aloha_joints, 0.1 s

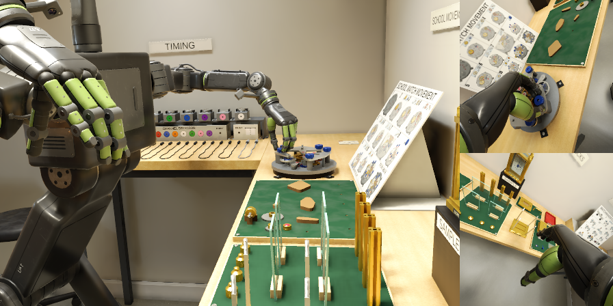R joints -18 79 60 115 86 -97 16, 349 -457 255, 0 0 -100, 100 0 0, 96, tips 15 -12 123, 21 106 124, 4 106 125, -13 107 122, -28 104 102. L joints 100 105 -104 113 103 -53 -30, 353 444 67, 1 0 -100, -86 52 0, 24, tips 16 -27 125, 24 -66 125, 7 -66 125, -10 -40 64, -21 -39 58. Torso joints 429. Base. Camera 683 -835 344, -36 91 -21, 93 35 -5
[1.749, 1.835, -1.822, 1.964, 1.796, -0.928, -0.517, 0.26, 0.016, -0.027, 0.125, 0.024, -0.066, 0.125, 0.007, -0.066, 0.125, -0.010, -0.040, 0.064, -0.021, -0.039, 0.058, -0.308, 1.383, 1.041, 2.015, 1.507, -1.690, 0.283, 1.00, 0.015, -0.012, 0.123, 0.021, 0.106, 0.124, 0.004, 0.106, 0.125, -0.013, 0.107, 0.122, -0.028, 0.104, 0.102, 0.429, 0.000, 0.000, 0.000]

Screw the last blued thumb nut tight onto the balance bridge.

[1.756, 1.879, -1.831, 2.096, 1.474, -0.880, 0.016, 0.25, 0.015, -0.027, 0.125, 0.024, -0.067, 0.125, 0.007, -0.066, 0.125, -0.010, -0.040, 0.066, -0.021, -0.039, 0.059, -0.309, 1.381, 1.040, 2.017, 1.506, -1.688, 0.283, 1.00, 0.015, -0.012, 0.123, 0.021, 0.106, 0.124, 0.004, 0.106, 0.125, -0.013, 0.107, 0.122, -0.028, 0.104, 0.102, 0.430, 0.000, 0.000, 0.000]
